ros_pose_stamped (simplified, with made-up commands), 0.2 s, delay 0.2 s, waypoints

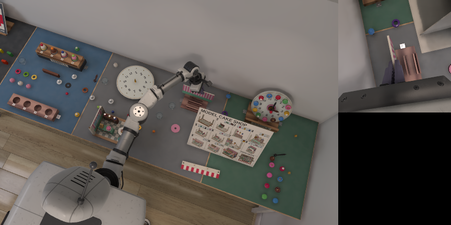R 927 -251 129, 0 -41 -91, -100 1 -1, 3. Base. Camera 185 -263 1643, 34 9 -94, 34 -94 3
pose: {position: {x: 0.9274, y: -0.2512, z: 0.1289}, orientation: {x: 0.689, y: -0.695, z: 0.148, w: 0.145}}
gripper: {position: 0.0034}
base: {forward: 0.0000, left: 0.0000, turn_left: 0.000}

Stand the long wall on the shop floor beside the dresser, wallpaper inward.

pose: {position: {x: 0.8906, y: -0.2022, z: 0.1895}, orientation: {x: 0.690, y: -0.694, z: 0.144, w: 0.147}}
gripper: {position: 0.0004}
base: {forward: 0.0001, left: 0.0003, turn_left: 0.000}
